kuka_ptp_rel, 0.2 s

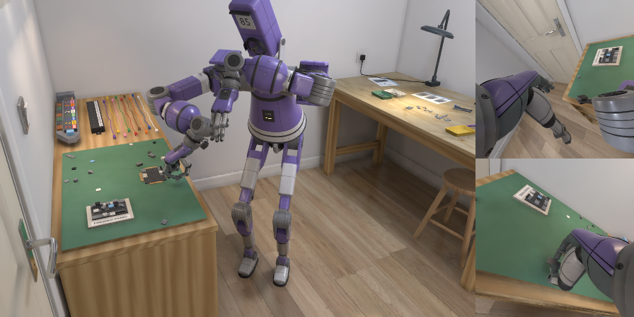R joints 108 42 -88 107 49 -109 123, 532 -215 35, 0 0 -100, 46 -89 0, 4, tips 18 33 106, 19 60 108, 7 44 64, -10 42 56. L joints 132 16 -78 99 66 -98 79, 532 -39 251, 0 0 -100, -100 0 0, 96, tips 15 12 123, 21 -106 124, 4 -106 125, -13 -107 122. Torso joints 364. Base. Camera 1662 403 766, -84 -29 -46, -32 95 0

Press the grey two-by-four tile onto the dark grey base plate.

R: PTP_REL {A1 0.10, A2 -0.17, A3 -0.17, A4 -0.19, A5 0.21, A6 -0.17, A7 -0.17}
R: GRIP(0.0)
R: SET_middle({middle_x 0.0, middle_y 1.0, middle_z -1.5})
R: SET_ring({ring_x -1.0, ring_y 0.8, ring_z -0.5})
